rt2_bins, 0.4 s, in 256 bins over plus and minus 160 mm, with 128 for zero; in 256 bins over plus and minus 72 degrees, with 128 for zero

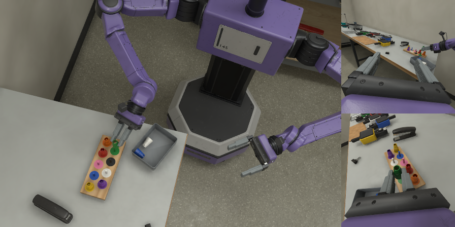R 613 -295 95, 83 -16 -54, -21 -98 -3, 22. L 550 125 176, 68 -73 -7, -73 -68 -5, 94. Camera 1102 -16 1530, -42 -9 -90, -35 93 7

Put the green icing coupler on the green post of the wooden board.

0 128 127 124 128 127 128 212 128 128 128 128 128 128 0
